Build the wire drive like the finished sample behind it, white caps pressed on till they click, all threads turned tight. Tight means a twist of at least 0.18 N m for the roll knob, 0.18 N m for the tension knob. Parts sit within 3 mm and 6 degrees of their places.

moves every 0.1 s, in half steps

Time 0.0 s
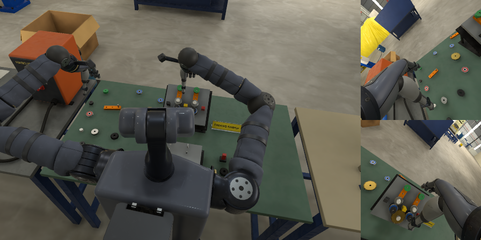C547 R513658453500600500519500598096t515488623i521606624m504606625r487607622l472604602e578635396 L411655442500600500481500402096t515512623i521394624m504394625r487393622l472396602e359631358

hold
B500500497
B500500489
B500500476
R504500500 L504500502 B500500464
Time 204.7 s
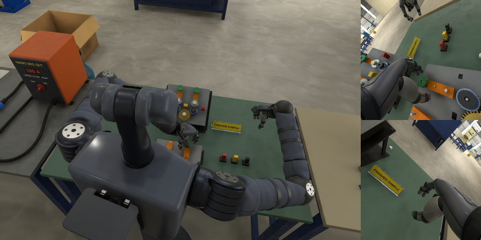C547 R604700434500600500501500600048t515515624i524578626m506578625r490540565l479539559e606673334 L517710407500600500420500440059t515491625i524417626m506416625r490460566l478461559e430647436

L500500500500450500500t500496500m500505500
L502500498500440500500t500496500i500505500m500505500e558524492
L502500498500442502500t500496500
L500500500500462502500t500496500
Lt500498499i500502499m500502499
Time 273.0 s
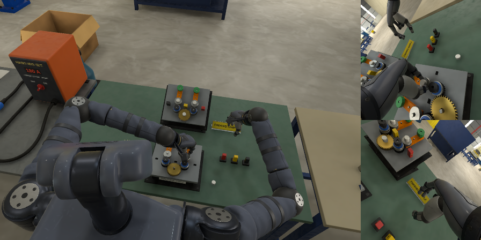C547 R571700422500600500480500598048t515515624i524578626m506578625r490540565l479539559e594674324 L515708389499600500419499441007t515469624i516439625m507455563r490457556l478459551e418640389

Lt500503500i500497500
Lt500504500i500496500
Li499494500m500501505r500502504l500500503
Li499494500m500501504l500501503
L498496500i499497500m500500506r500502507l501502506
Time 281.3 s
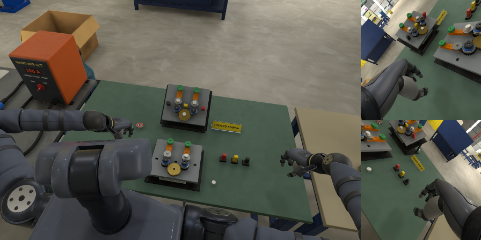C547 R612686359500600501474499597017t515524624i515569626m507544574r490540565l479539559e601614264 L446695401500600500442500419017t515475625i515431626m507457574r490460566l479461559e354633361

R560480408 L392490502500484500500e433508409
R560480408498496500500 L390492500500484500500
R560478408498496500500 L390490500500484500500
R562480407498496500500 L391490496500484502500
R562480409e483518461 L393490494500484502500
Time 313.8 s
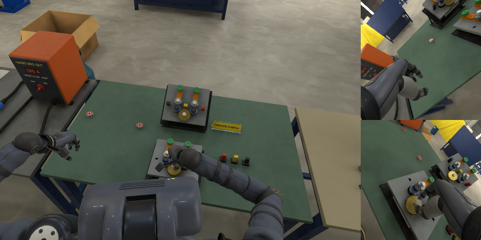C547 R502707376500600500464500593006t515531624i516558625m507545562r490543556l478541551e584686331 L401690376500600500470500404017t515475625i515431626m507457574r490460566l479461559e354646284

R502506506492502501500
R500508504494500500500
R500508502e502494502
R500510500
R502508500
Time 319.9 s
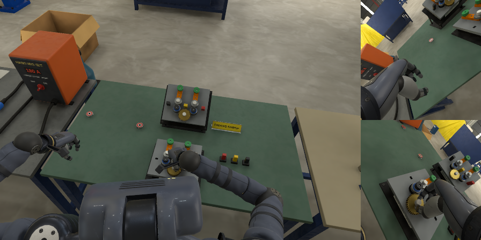C547 R502710376500600500465500594004t515533624i517560625m506544569r490540561l479540556e585687329 L401690377500600500470500404017t515475625i515431626m507457574r490460566l479461559e354646284

Rm500500497r500500497l500500498
hold
Rm500500497r500501497l500501498
Rt501509497i500491497m500500499r500500499l500500499
Rt500501500i500499500m500500501r500500501l500500501
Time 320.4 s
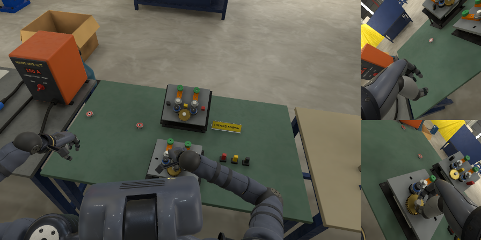C547 R502710376500600500465500594005t515532624i517560625m506544566r490540558l478540553e585687329 L401690377500600500470500404017t515475625i515431626m507457574r490460566l479461559e354646284

Rt500499500i500501500m500500502
Rt500498500i500503500
Rt500497500i500504500
Rt500493500i500508500m500500502r500500502l500500501
Ri499507500m500499503l501499503
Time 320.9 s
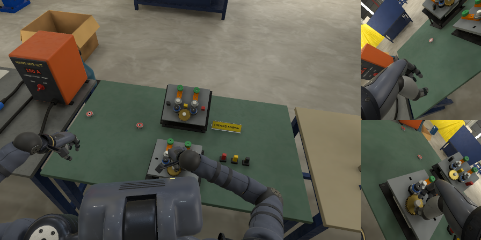C547 R502709376500600500465500594015t515526624i517567626m506543569r490540561l478540555e584686330 L401690376500600500470500404017t515475625i515431626m507457574r490460566l479461559e354645284

Rm500500505r500500502
Ri498502500m500500504r500500502l501499503
Rm500501503r500500502l500500502
R500488500r500500502
R500468500m500500501r500500502l500500501
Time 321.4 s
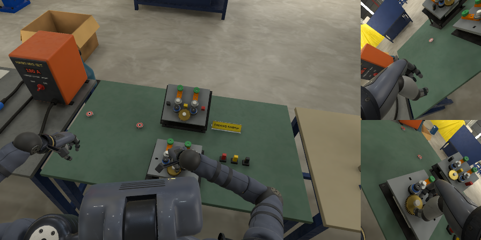C547 R502707376500600500465500594019t515524624i515571626m506544573r490540564l479539559e584686330 L401690376500600500470500404017t515475625i515431626m507457574r490460566l479461559e354646284

R510450501500502500500m500500501r500500502l500500501
R530444506500506500500e517468513
R557458512500510500500
R586484518500514500500
R602506523498518500500
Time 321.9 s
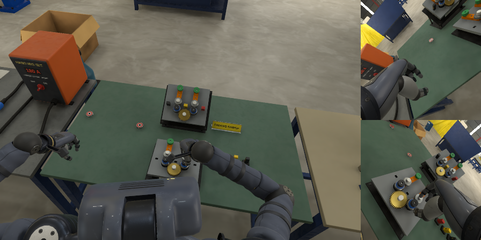C547 R516698379500600500473500596019t515523624i515571626m506543574r490540566l478539559e591680330 L401690376500600500470500404017t515475625i515431626m507457574r490460566l479461559e354646284

R606518524500520500500
R606522524500518500500
R606522522500518500500
R604522523500520500500
R604522523500520500500e548480448
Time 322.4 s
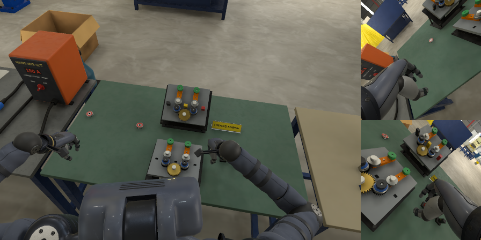C547 R544704385500600500491500600019t515523624i515571626m506543574r490540566l478539559e607678315 L401690376500600500470500404017t515475625i515431626m507457574r490460566l479461559e354646284

R606522524500518500500
R606522524500518498500
R604522523500520498500
R604522523502520500500
R600522523502518500500
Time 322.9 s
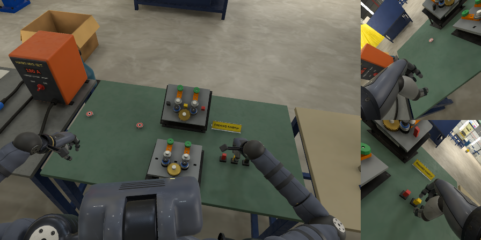C547 R573710392500600500508500600019t515523624i515571626m506543574r490540566l478539559e617674303 L401690376500600500470500404017t515475625i515431626m507457574r490460566l479461559e354646284

R592518519500516500500
R577514517500512500500
R561512514500508500500
R541508509500504498500
R516504505
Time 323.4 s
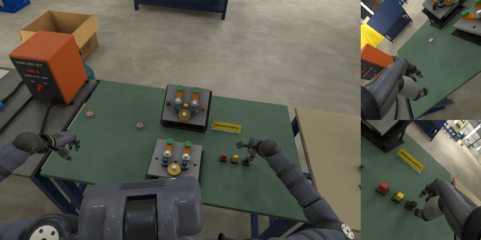C547 R589713395500600500516500599019t515523624i515571626m506543574r490540566l478539559e620672298 L402690376500600500470500404017t515475625i515431626m507457574r490460566l479461559e354646284

hold
hold
hold
hold
R500512500
R500526500
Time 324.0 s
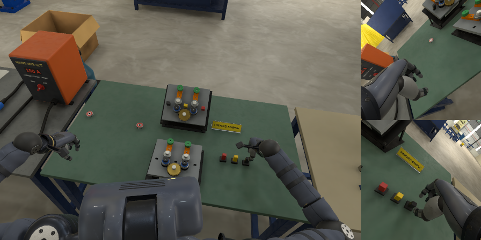C547 R589714395500600500516500599019t515523624i515571626m506543574r490540566l478539559e620672298 L401690376500600500470500404017t515475625i515431626m507457574r490460566l479461559e354646284

R502532498
R502528498
R500522500
R500518500
hold
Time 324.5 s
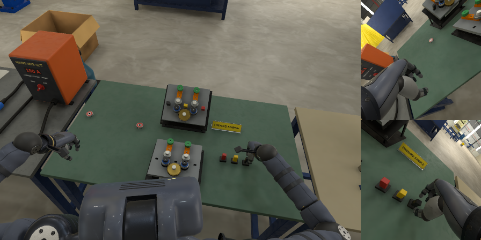C547 R589721395500600500516500599019t515523624i515571626m506543574r490540566l478539559e619674297 L401690376500600500470500404017t515475625i515431626m507457574r490460566l479461559e354646284

R500502500
hold
hold
Rt500505500i500494500
hold
Rt500505500i500494500
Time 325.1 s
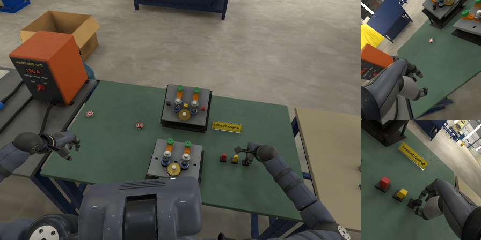C547 R589721395500600500516500599012t515528624i515566626m506544574r490540566l478539559e619675297 L401690376500600500470500404017t515475625i515431626m507457574r490460566l479461559e354646284

Rt500504500i500494500
Rt500504500i500494500
Rt500504500i501493500
Rt500504500i501493500
Rt500504500i501493500
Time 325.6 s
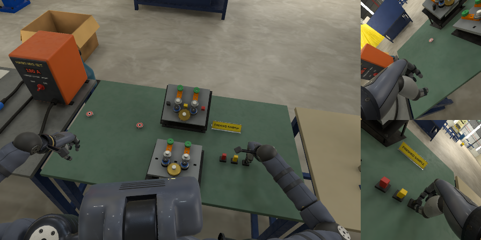C547 R589721395500600500516500599004t515532625i516558627m506544574r490540566l478539559e619674297 L401690376500600500470500404017t515475625i515431626m507457574r490460566l479461559e354646284

Rt500504499i501494498
Rt501510497i502489495m500500497r500501498l501501498
Rt502515495i503485493r500500497
Ri502486494m500500497r500500497l501501497
R500488500t501516495i502485495m500500497r500500497
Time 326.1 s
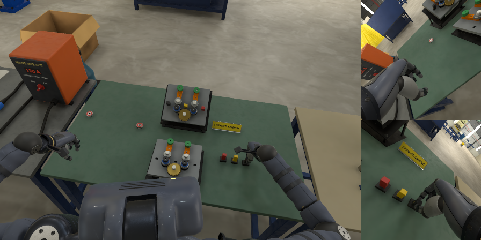C547 R589721395500600500516500599002t515533624i516557626m506544571r490540563l479540557e619675297 L401690376500600500470500404017t515475625i515431626m507457574r490460566l479461559e354646284

R500468500m500500497r500500497l500500498e508482501
R492446499m500500497r500500497l500500498
R478434498
R452436497t503515495m500500497r500501497l500501498
R422448498
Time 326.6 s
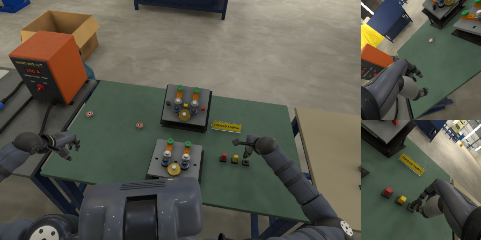C547 R582707395500600500516500599002t515533624i516557626m506544566r490541558l479541553e619671300 L402690376500600500470500404017t515475625i515431626m507457574r490460566l479461559e354646284

R400464497m500500497l500501498
R393474496m500500497r499501498l500501498
R391480494
R391480494
R391480494i503484494m500501499r500502499e444512564
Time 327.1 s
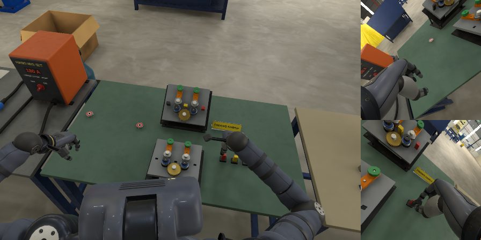C547 R556701394500600500516500599002t515533624i516557626m506544563r490542556l478542551e608676315 L401690376500600500470500404017t515475625i515431626m507457574r490460566l479461559e354646284

R391480496e441506566
R391482496
R393482496
R393480496
R391480494
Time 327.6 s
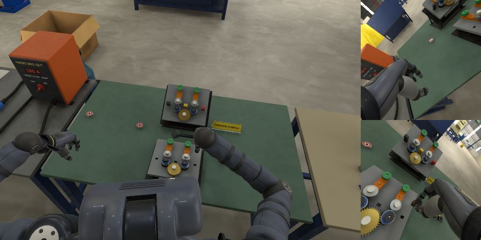C547 R527695392501600500516500599003t515534624i517557626m506545563r490543556l478542551e590678333 L401690376500600500470500404017t515475625i515431626m507457574r490460566l479461559e354646284

R391480494500500502500
R391480494e411488546
R393482494e417470546
R391482496e425444549
R395494495e431434545
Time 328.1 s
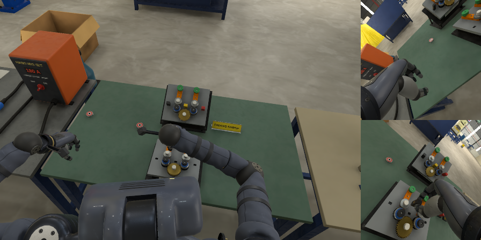C547 R498690391500600500516500599003t515534624i517557626m506545563r490543556l478542551e567671346 L401690376500600500470500404017t515475625i515431626m507457574r490460566l479461559e354645284

R401514495e436438535
R427538495e453468517
R464558497e476504502
R490562499e495526492
R502552500e501524492
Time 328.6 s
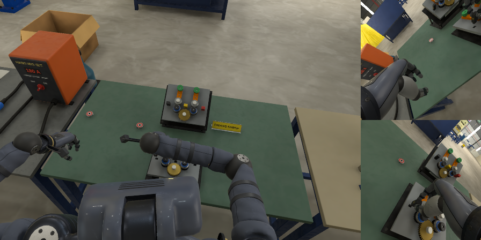C547 R482702390500600500516500599003t515534624i517557626m506545563r490543556l478542551e557666350 L401690376500600500470500404017t515475625i515431626m507457574r490460566l479461559e354645284

R502534500
R500516500
hold
hold
hold
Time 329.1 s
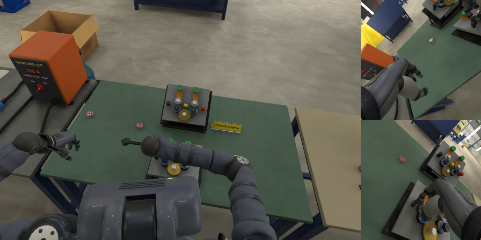C547 R482705390500600500516500599003t515534624i517557626m506545563r490543556l478542551e557668349 L401690376500600500470500404017t515475625i515431626m507457574r490460566l479461559e354645284

hold
R502500500502508498500
R504502500504514498500t504514496
R502506500502510500500
R502508500
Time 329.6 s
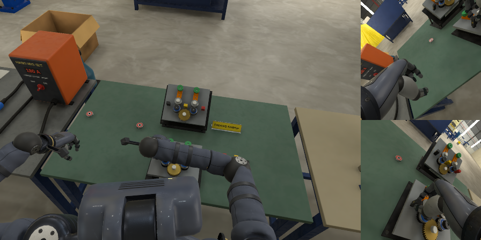C547 R483706390500600501523499597003t517533624i517557626m506545563r490543556l478542551e556668349 L401690376500600500470500404017t515475625i515431626m507457574r490460566l479461559e354645284

R500510500
R500510500t501515495
R500510498
R500514498
R500514500
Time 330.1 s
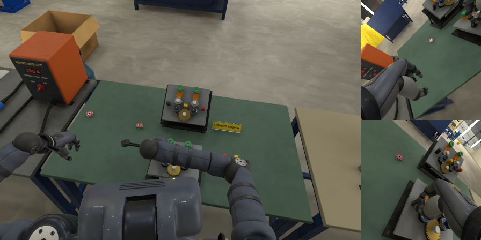C547 R483709390500600501523499597003t516534624i517557626m506545563r490543556l478542551e556670348 L401690376500600500470500404017t515475625i515431626m507457574r490460566l479461559e354645284

R500508502
hold
hold
hold
hold
Rt501507498i500492497
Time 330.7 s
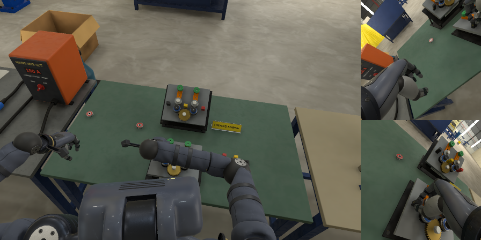C547 R483709390500600501523499597003t516533624i517557626m506545563r490543556l478542551e556670348 L401690376500600500470500404017t515475625i515431626m507457574r490460566l479461559e354645284

Rt501500500i500500501
Rt500499500i500502500
R502502500t500498500i500503500
Rt500496500i500505500
Rt500493500i499513499m500499503r500499502l500499501
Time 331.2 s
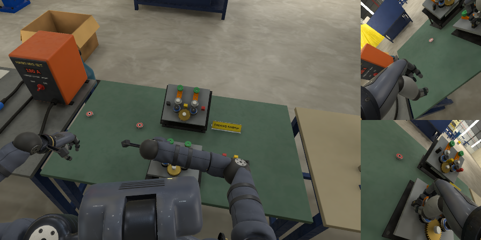C547 R483710390500600501523499597007t516530625i517558627m506545563r490543556l478542551e556670348 L401690376500600500470500404017t515475625i515431626m507457574r490460566l479461559e354645284

Rt499489500i499517497m500499507r500496504l500500503
Rt499494500i499511498m500499507r500499505l500499504
Rt499499500i499503499m500500503r500499503
Rm500500505r500501504l501497504
R500488500r500500504l501498503
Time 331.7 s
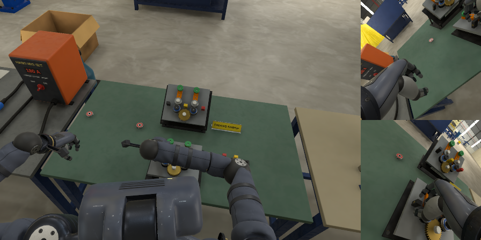C547 R483710390500600501523499597020t515523625i515571626m507544570r490541561l478540556e556670348 L401690376500600500470500404017t515475625i515431626m507457574r490460566l479461559e354645284

R500466500m500500502l501499503
R512448501m500500502r500500502
R534444502l500500501e531470508
R564458503r500499501l500500501e558476500
R593486505500498500500r500499501e587494484
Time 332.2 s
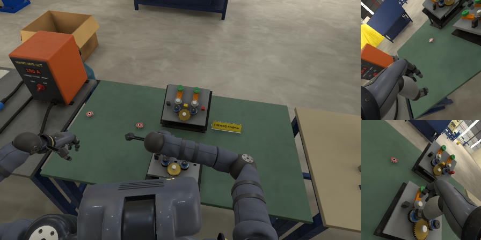C547 R490698391500600502523498597019t515523625i515571625m507543574r490541565l479539559e562665349 L401690376500600500470500404017t515475625i515431626m507457574r490460566l479461559e354646284

R609506508e600504471
R613518510498498500500e604504462
R611520508498496500500
R611522508
R611522508
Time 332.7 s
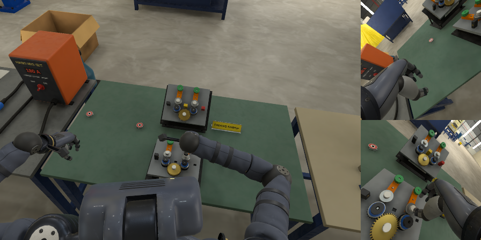C547 R516702393500600501520499598019t515523625i515571625m507543574r490540566l479539560e589666339 L401690376500600500470500404017t515475625i515431626m507457574r490460566l479461559e354646284

R613522508500498500500e584494440
R613520508e578488438
R611520508500498500500e572490435
R609522508e565490433
R611522508500498500500
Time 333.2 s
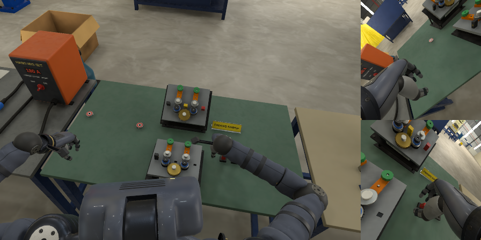C547 R549708395500600501518499598019t515523625i515571625m507543574r490540566l479539560e609664322 L401690376500600500470500404017t515475625i515431626m507457574r490460566l479461559e354645284

R607520508500496500500
R599518507
R583514506
R567512505500500500500
R544510503
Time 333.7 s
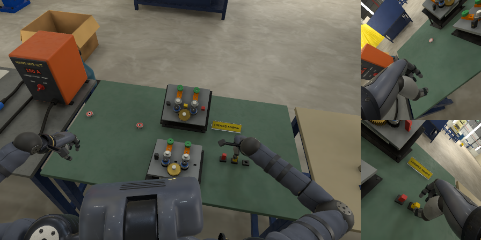C547 R573713397500600500517500599019t515523625i515571625m507543574r490540566l479539560e619661308 L402690376500600500470500404017t515475625i515431626m507457574r490460566l479461559e354646284

hold
hold
R498498500
hold
hold
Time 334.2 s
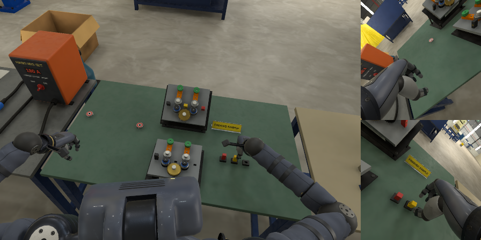C547 R576713397500600500517500599019t515523625i515571625m507543574r490540566l479539560e620661307 L401690376500600500470500404017t515475625i515431626m507457574r490460566l479461559e354646284

R500514500
R500526500
R500530500
R500528500e498502502
R500524500e498502502
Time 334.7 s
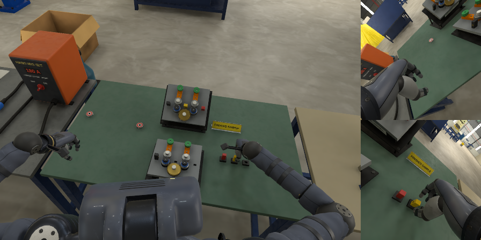C547 R576719397500600500517500599019t515523625i515571625m507543574r490540566l479539560e619663307 L401690376500600500470500404017t515475625i515431626m507457574r490460566l479461559e354645284

R502516502
R500510500
hold
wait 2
Rt500506500i500495500
hold
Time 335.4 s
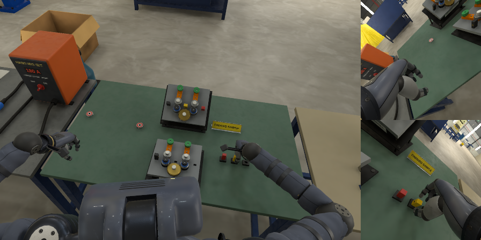C547 R576721397500600500517500599019t515523625i515571625m507543574r490540566l479539560e619663307 L401690376500600500470500404017t515475625i515431626m507457574r490460566l479461559e354645284

Rt500506500i500495500
Rt500505500i500494500
Rt500505500i500494500
Rt500505500i501494500
Rt500505500i501494500
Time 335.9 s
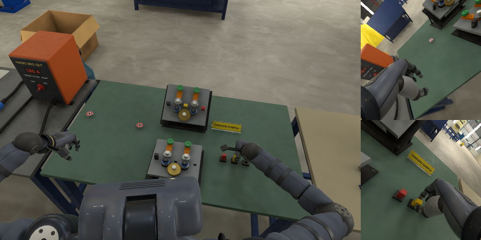C547 R576721397500600500517500599004t515533625i515561626m507543575r490540566l479539560e619663307 L401690376500600500470500404017t515475625i515431626m507457574r490460566l479461559e354645284

hold
Rt501506498i501494498m500500499
Rt501511496i502489496m500500497r500500497l501500498
Rt501515494i502486494
Rm500500497r500500497l501500497
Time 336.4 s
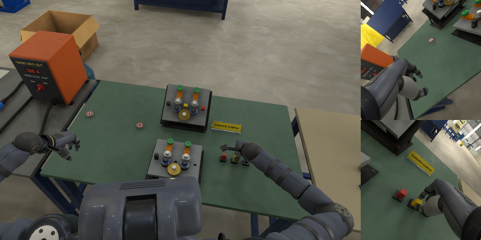C547 R576721397500600500517500599002t515535624i516559626m507544573r490540564l479539559e619663307 L401690376500600500470500404017t515475625i515431626m507457574r490460566l479461559e354645284

R500488500t501515495i502485495m500500497r500500497l501500497
R500466500t502515495m500500497r500500497
R492444499m500500497r500500497l500500498
R478432496m500500497r500500497l500500498
R453432491
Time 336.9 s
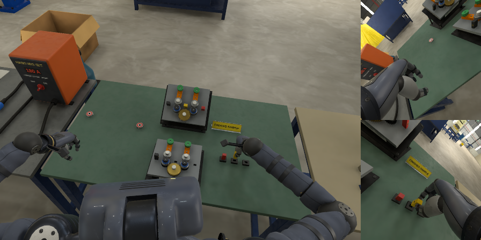C547 R574711397500600501517499599002t515535624i516558626m507544568r490540559l479539554e619660308 L402690376500600500470500404017t515475625i515431626m507457574r490460566l479461559e354645284

R425444487m500500497r500501498l500501498
R403456487e470496552
R395466485m500500497e460498561
R395472484m500501498r499501499l500501499e452502564
R395472484e445504566
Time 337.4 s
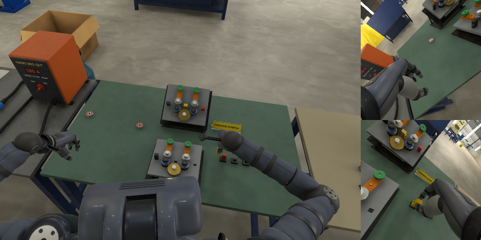C547 R549699393500600501517499599002t515535624i516558626m507544564r490541557l479540552e611660321 L401690376500600500470500404017t515475625i515431626m507457574r490460566l479461559e354645284

R395472484e439502567
R395472484m500500499r500501499l500501499e431498567
R393472484
R393472484
R395486484
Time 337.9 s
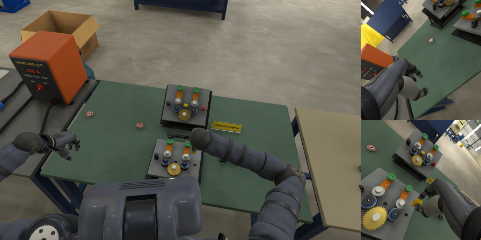C547 R521692389500600500517500599002t515535624i516558626m507545563r490542556l478542551e592660339 L401690376500600500470500404017t515475625i515431626m507457574r490460566l479461559e354645284

R401504483
R423530485e436516527
R457554493e469522508
R488562497
R500554500
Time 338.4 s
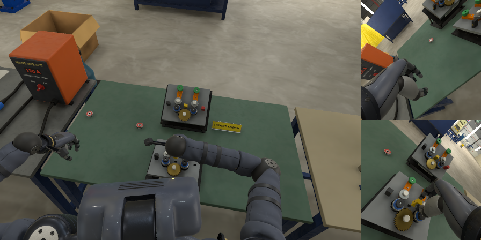C547 R504699386500600500517500599002t515535624i516558626m507545563r490542556l478542551e578665345 L401690376500600500470500404017t515475625i515431626m507457574r490460566l479461559e354646284

R502536500
hold
hold
hold
hold
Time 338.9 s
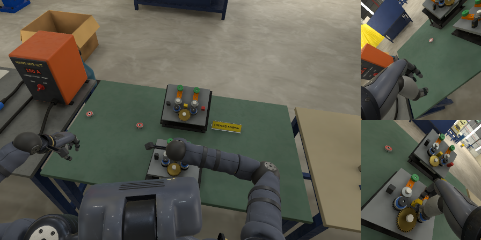C547 R504705386500600500517500599002t515535624i516558626m507545563r490542556l478542551e579667344 L401690376500600500470500404017t515475625i515431626m507457574r490460566l479461559e354646284

hold
R502502500504504500500
R502504500506510502500
R500508498506508502500
R500508500
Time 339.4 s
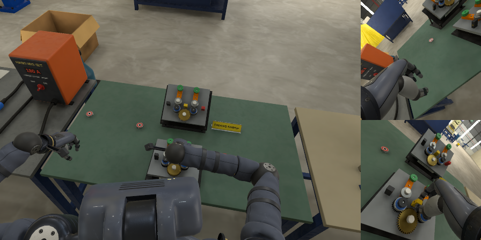C547 R504706386499600504521496598002t515535624i516558626m507545563r490542556l478542551e578668343 L401690376500600500470500404017t515475625i515431626m507457574r490460566l479461559e354646284

R500510500
R500510500
R500510500
R500510500
R500508500t503515495r500501500
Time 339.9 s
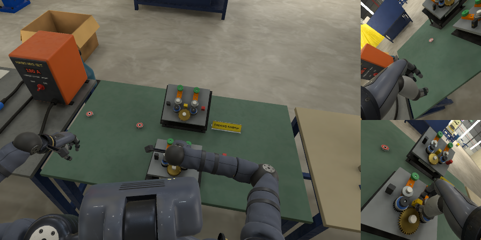C547 R504709386500600504521496598002t515535624i516558626m507545563r490542556l478542551e578670343 L401690376500600500470500404017t515475625i515431626m507457574r490460566l479461559e354646284

R500506500
hold
hold
R500504500t502511497i502489496
Rt501504499i501496499
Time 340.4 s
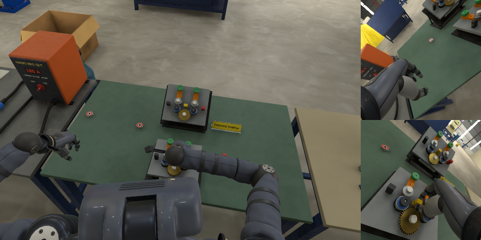C547 R504709386500600504521496598002t515534624i516558626m507545563r490543556l478542551e578670343 L401690376500600501470500404017t515475625i515431626m507457574r490460566l479461559e354646284

Rt500499500i500501500
Rt500498500i499502500
Rt500497500i499503500
Rt500496500i499504500
Rt500490500i499510500m500499505r500498503l500499504
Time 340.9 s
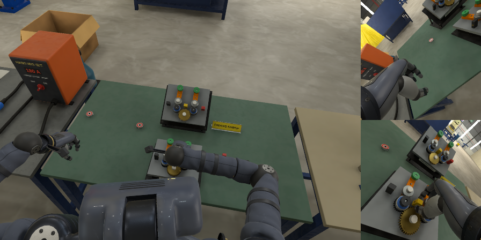C547 R504710387500600504521496598009t515530624i515563626m507545563r490543556l478542551e578670343 L401690376500600500470500404017t515475625i515431626m507457574r490460566l479461559e354646284

Rt500492500m500499504r500498506l500499503
Rt500495500m499499508r500500505l501498506
Rr500500503l500499503
Rm500501504r500500502l500500503
Rm500500502r500500502l500500502
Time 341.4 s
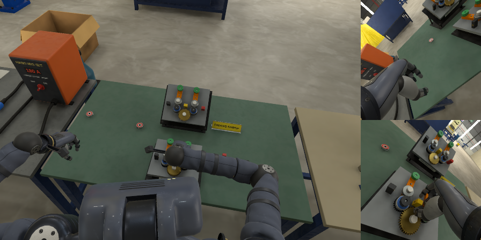C547 R504710387500600504521496598020t515523624i515571626m506544571r490541563l478540557e578670343 L401690376500600500470500404017t515475625i515431626m507457574r490460566l479461559e354646284

R502496500m500500502r500500502
R502480500m500500502r500500502
R502460500m500500502l501500501
R514448503r500499501e511468507
R533450508498498498500r500499501
